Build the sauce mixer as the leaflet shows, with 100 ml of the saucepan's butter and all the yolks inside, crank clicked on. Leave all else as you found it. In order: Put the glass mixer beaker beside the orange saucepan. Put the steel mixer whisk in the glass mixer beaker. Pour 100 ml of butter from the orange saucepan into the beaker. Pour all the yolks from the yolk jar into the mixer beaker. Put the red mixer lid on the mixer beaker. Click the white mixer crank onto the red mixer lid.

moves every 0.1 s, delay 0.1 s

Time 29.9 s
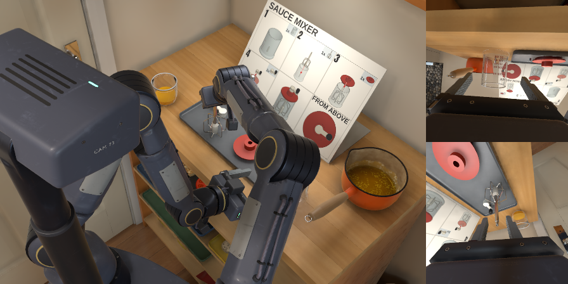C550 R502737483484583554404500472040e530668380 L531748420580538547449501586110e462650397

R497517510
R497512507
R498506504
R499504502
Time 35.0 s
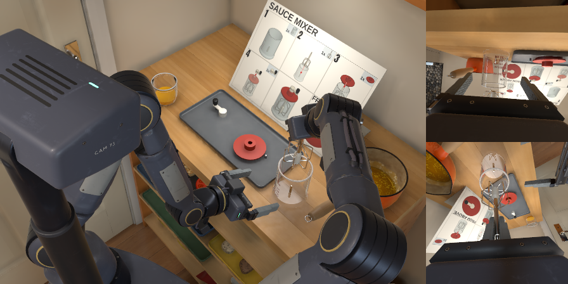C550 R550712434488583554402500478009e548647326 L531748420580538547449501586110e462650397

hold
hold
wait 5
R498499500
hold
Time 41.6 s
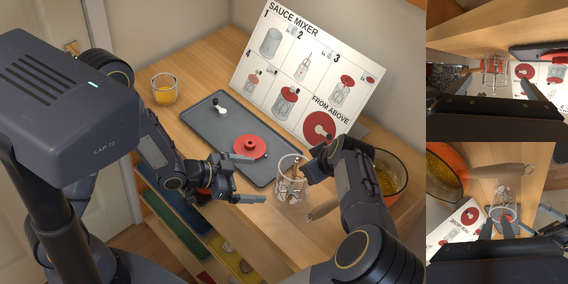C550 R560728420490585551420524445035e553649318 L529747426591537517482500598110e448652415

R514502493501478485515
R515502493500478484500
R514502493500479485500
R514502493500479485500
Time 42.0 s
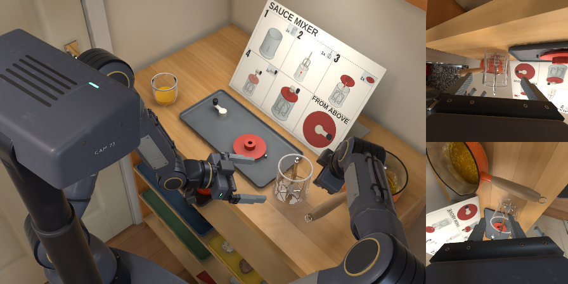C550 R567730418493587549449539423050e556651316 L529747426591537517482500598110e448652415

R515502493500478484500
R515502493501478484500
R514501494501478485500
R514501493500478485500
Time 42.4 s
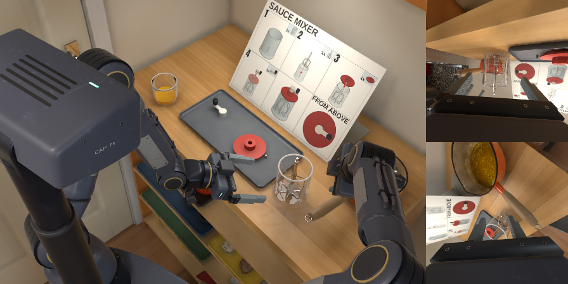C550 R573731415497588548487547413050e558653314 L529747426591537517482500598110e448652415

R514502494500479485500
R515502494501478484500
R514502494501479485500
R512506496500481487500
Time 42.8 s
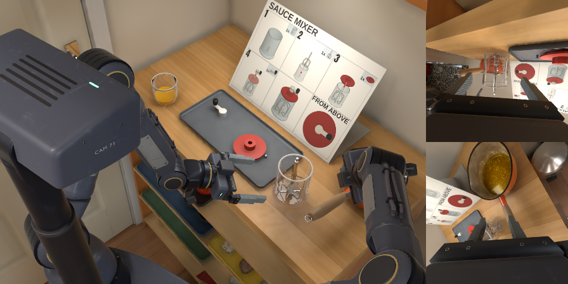C550 R580732412502587549526546415050e561656312 L529747426591537517482500598110e448652415

R510512500500484489500
R508520504500489492500
R505524506500493495500
R501524507
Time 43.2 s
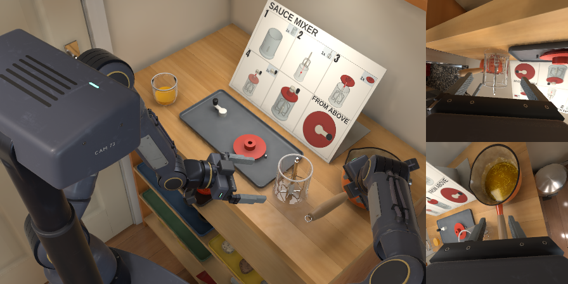C550 R584740414503587549547542422050e566660314 L529747426591537517482500598110e448652415

R500519506
R499512504
R499504502
hold
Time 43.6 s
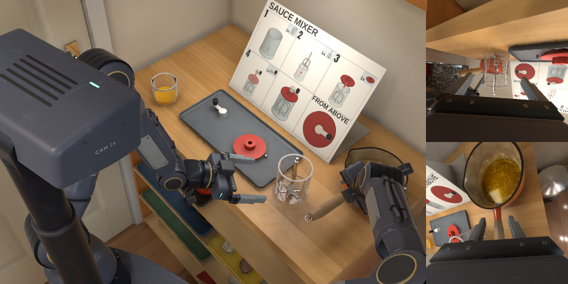C550 R585746416503587549547542422050e568663317 L529747426591537517482500598110e448652415

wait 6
L498499500
hold
hold
hold
R499503502
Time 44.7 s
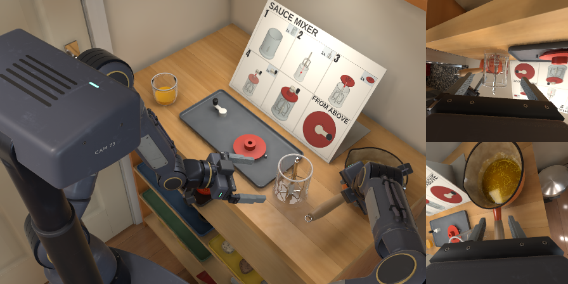C550 R584746416503587549547542422050e568663317 L528747426591537517482500598110e447652415

R499508504
R500514507
R500519510
R500522512
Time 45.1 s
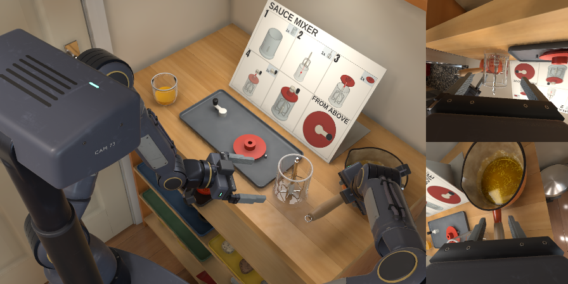C550 R585751418503587549547542422050e571666321 L528747426591537517482500598110e447652415

R500521512
R500517510
R499513507
R499507504
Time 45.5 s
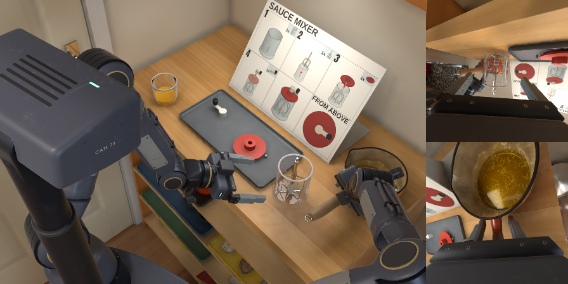C550 R585759423503587549547542422050e574671327 L528747426591537517482500598110e447652415

R500504502
hold
hold
R498499499500500499460
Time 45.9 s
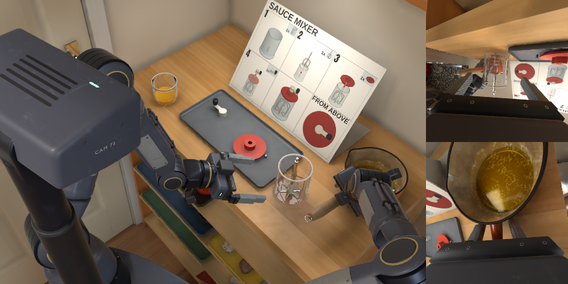C550 R585761424503587549547542422050e574672328 L528747426591537517482500598110e447652415

R498499499500500499460
R499499500501500500460
hold
R499499499500500500500
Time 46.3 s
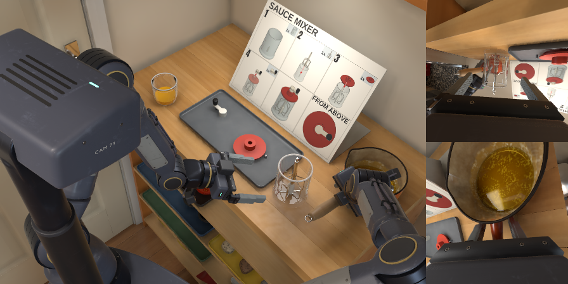C550 R585761424504587549547542423042e574672327 L528747426591537517482500598110e447652415

R499499499500500500465
R499499499
hold
hold
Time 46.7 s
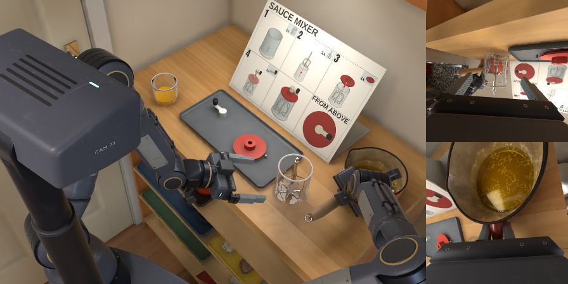C550 R585761424504587549547542423021e574672327 L528747426591537517482500598110e447652415

R499497500
R499494500
R499487500
R499479500
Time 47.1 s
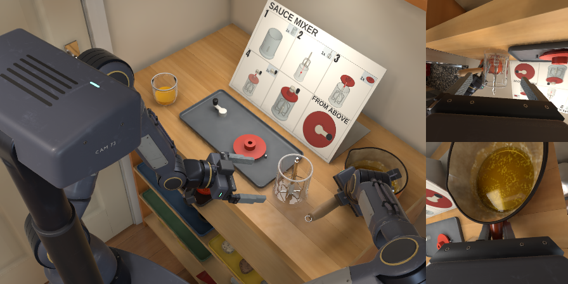C550 R585761424503587549547542422021e574671327 L529747426591537517482500598110e447652415

R498471500
R500467500
R500464499
R499468499501500497500
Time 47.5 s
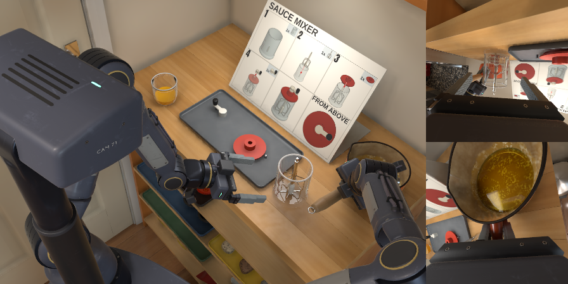C550 R585751424502588548546542422021e571667324 L529747426591537517482500598110e447652415

R499477500
R499487501
R500492500
hold
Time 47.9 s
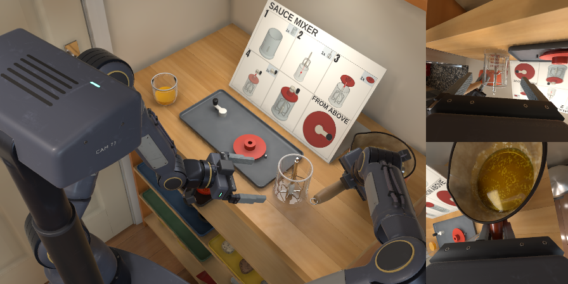C550 R585744424502588548547541422021e570665323 L529747426591537517482500598110e447652415

hold
R499495499502500497500
hold
hold
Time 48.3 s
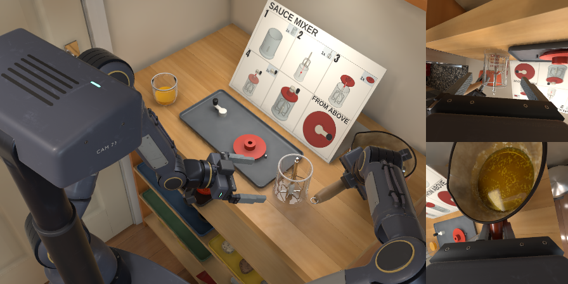C550 R585744424503587549547542422021e570665323 L529747426591537517482500598110e447652415

R496494496501500497500
R491492492501501496500
R484488486501502496500
R478485481501502496500
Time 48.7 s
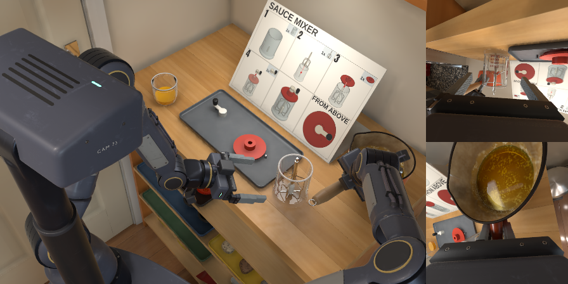C550 R583743422505587548547541422021e566661321 L529747426591537517482500598110e447652415

R472483475500502496500
R469483472500502496500
R468482472500502497500
R468481471500502498500
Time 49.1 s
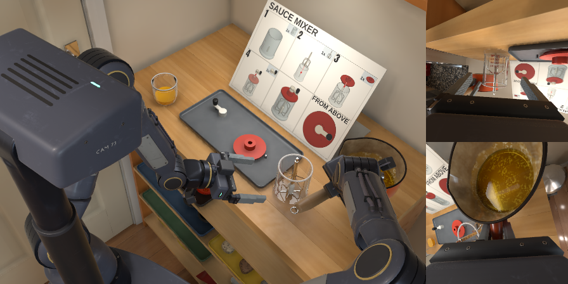C550 R571737411510587548545539420021e553650312 L528747426591537517482500598110e447652415

R467480471500502498500
R467480471500502498500
R467480472500502498500
R470481474500503497500
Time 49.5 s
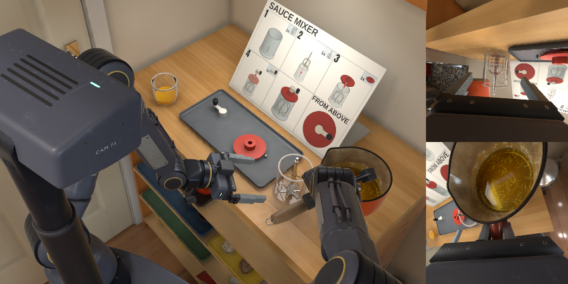C550 R557731399512588546542538418021e534640303 L529747426591537517482500598110e447652415

R475484478498502496500
R480486483495501495500
R487490489492501493500
R494492494490500492500
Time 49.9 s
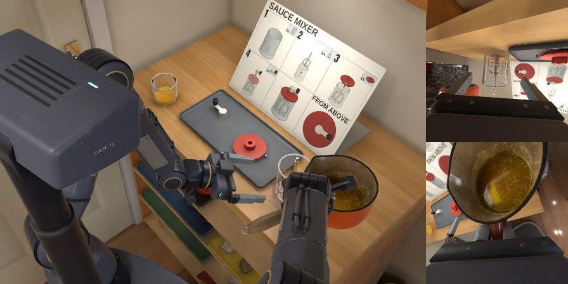C550 R547726390517590540541531414021e520637299 L528747426591537517482500598110e447652415

R497494498488500491500
R499494501487500491500
R500494503487500490500e564520524
R499495503488499490500e558522532
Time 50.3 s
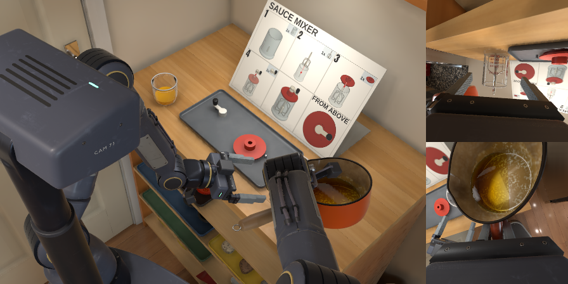C550 R546725389527594522543508410021e539642306 L528747426591537517482500598110e447652415

R499495503490499491500e537517532
R498496502491499493500e521512530
R498496502494500495500e511507521
R498496501497500496500e505504514
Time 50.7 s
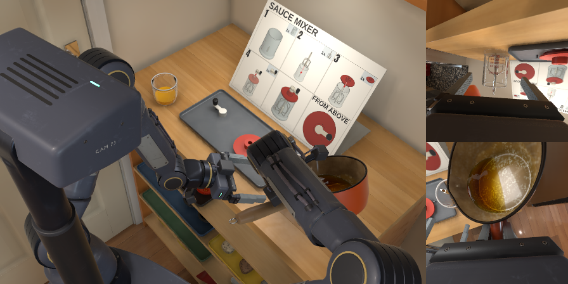C550 R546725391536593507543490410021e551648317 L528747426591537517482500598110e448652415

R499495499499500496500e501501506
Re499500503
Re498499501
hold
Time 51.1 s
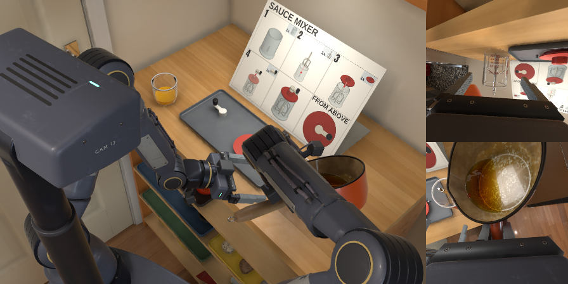C550 R546725391538592504543487411021e552648319 L528747426591537517482500598110e447652415

hold
hold
hold
hold
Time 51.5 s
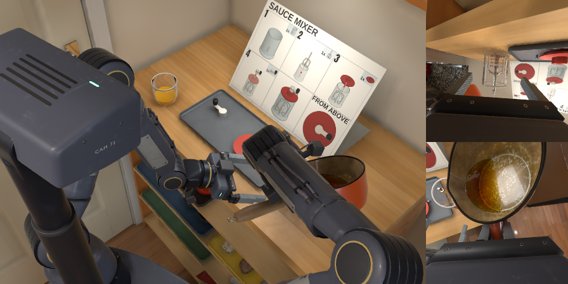C550 R546725391538592504543487411021e552648319 L528747426591537517482500598110e448652415

R500495499
hold
hold
hold
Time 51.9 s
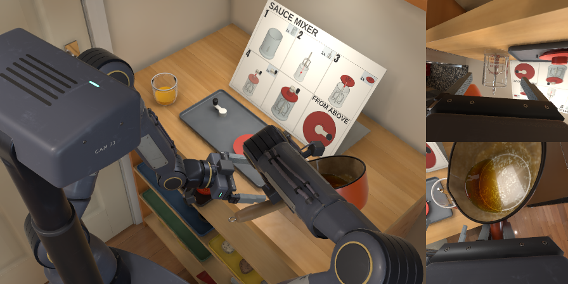C550 R546725391538592504543487411021e552648318 L528747426591537517482500598110e448652415

hold
hold
hold
hold
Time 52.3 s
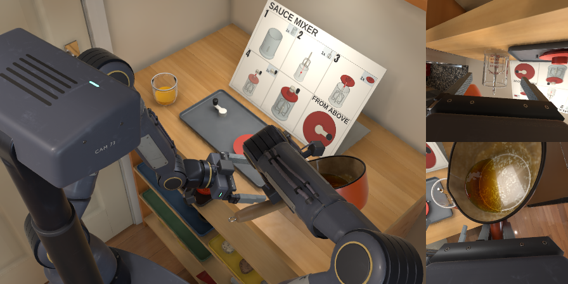C550 R546725391538592504543487411021e552648318 L528747426591537517482500598110e448652415

hold
hold
hold
R499495500500499497500
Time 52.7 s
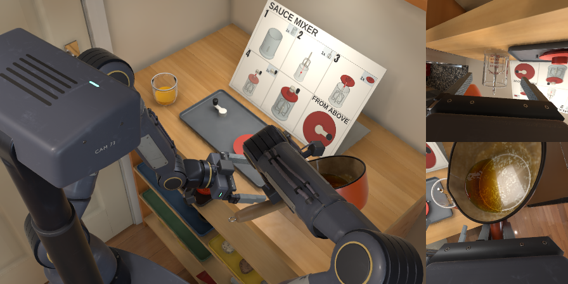C550 R546725391538592504543487411021e552648318 L528747426591537517482500598110e448652415

R500495500499498497500
R501495501498497496500
R502494501496497495500
R503493501494495494500
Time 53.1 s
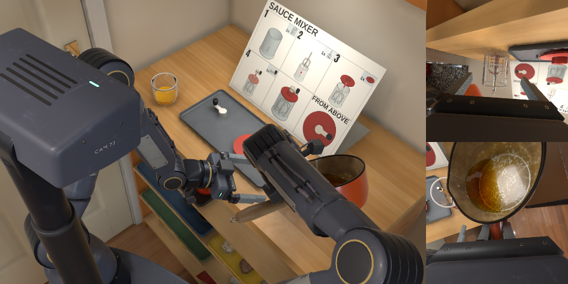C550 R547724391540592502545483413021e553649321 L528747426591537517482500598110e448652415

R503493502493494493500
R503493502492494491500
R503493503492495491500
R502494503492495491500
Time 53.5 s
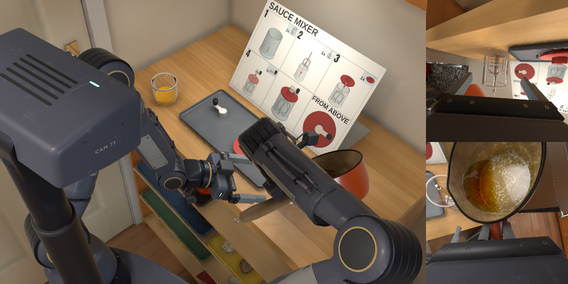C550 R549723392548588495550468420021e555652329 L528747426591537517482500598110e448652415

R502494502493496492500
R500494501495497493500
R499494501497498494500
R499495501498499495500
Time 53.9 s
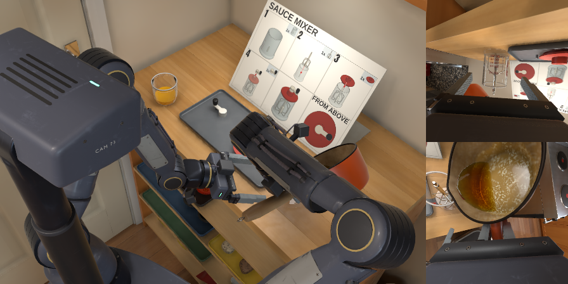C550 R550722393555582488551455427021e555653335 L528747426591537517482500598110e448652415

R498495501498500496500
R498495501498500496500
R498495501498500495500e494498508
R498496500498500495500e492496507
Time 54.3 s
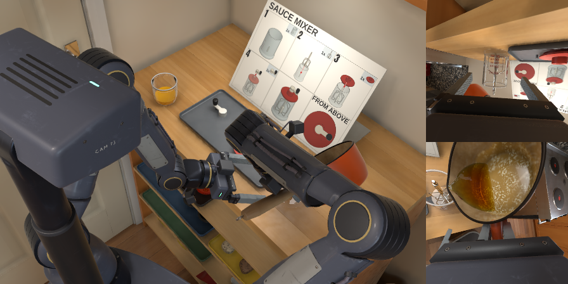C550 R550722394559580484550449430021e554654339 L528747426591537517482500598110e448652415

R497495500499500496500e492496506
R497495501499500496500e493497506
R498495501498500495500e492497507
R497495501498500495500e492497508
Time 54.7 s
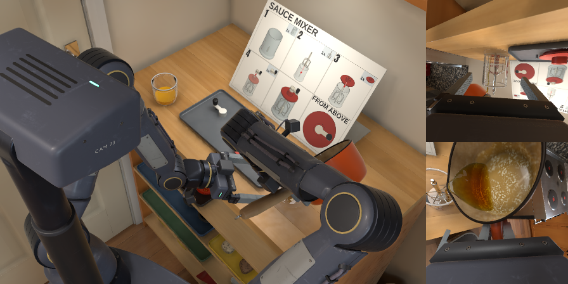C550 R550722394561577481548445432021e551653342 L528747426591537517482500598110e447652415

R497495501498500496500e492497507
R497495501499500496500e493497507
R498495501499500495500e492498507
R498495501498500495500e492498507
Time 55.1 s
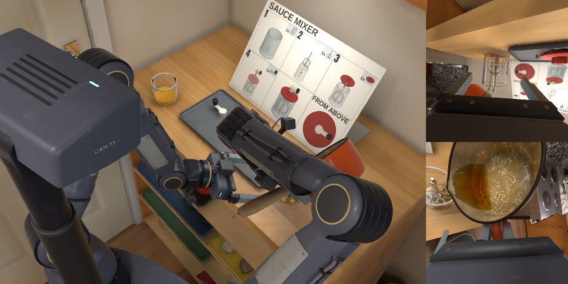C550 R549721395564573478545440434021e549652345 L528747426591537517482500598110e447652415

R497495500498500496500e492498507
R497495500498500496500e492497507
R498496501498499495500e492498507
R498496501498499495500e491498507
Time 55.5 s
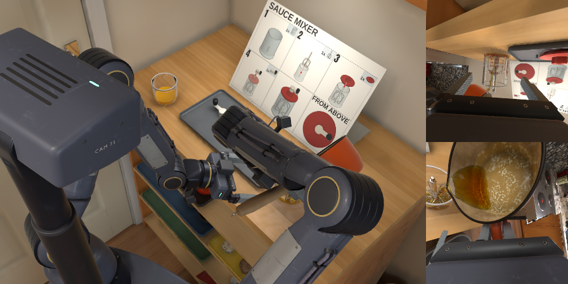C550 R549721395567570474543435437021e546651348 L528747426591537517482500598110e447652415

R498495501499500496500e492498507
R497495501499501496500e492498506
R498496501499500496500e492498505
Re492497503
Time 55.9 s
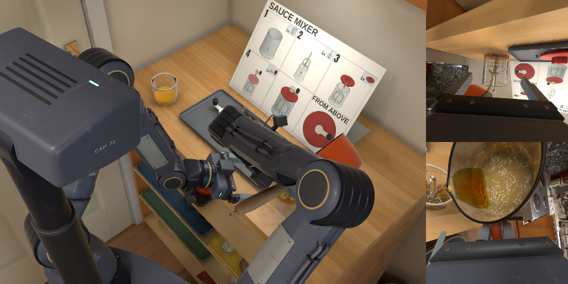C550 R548721395569566471541431440021e543651350 L528747426591537517482500598110e447652415

Re493496501
R498496499501500498500
hold
hold
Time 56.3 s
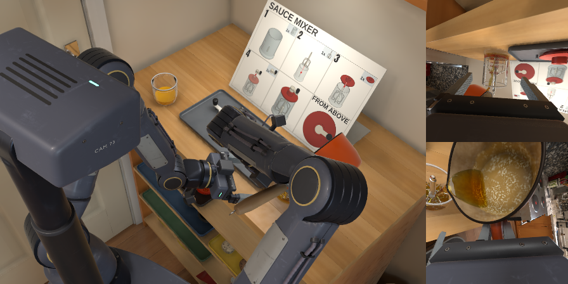C550 R548721396570565471540430441021e541650350 L528747426591537517482500598110e448652415

hold
hold
hold
hold
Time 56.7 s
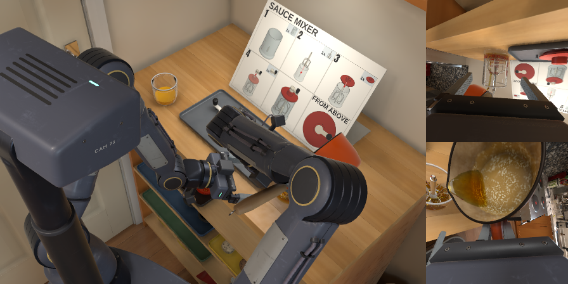C550 R548721396570565471540430441021e541650350 L528747426591537517482500598110e448652415

hold
hold
hold
hold
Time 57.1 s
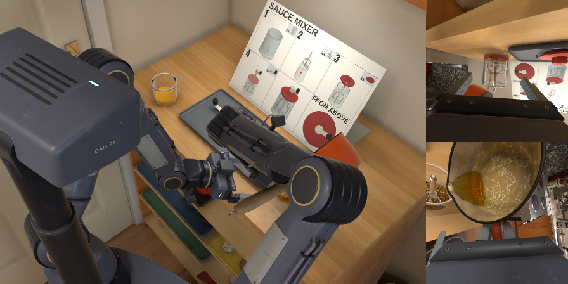C550 R548721396570565471540430441021e541650350 L528747426591537517482500598110e448652415

hold
hold
hold
R499496500500500497500e496499502
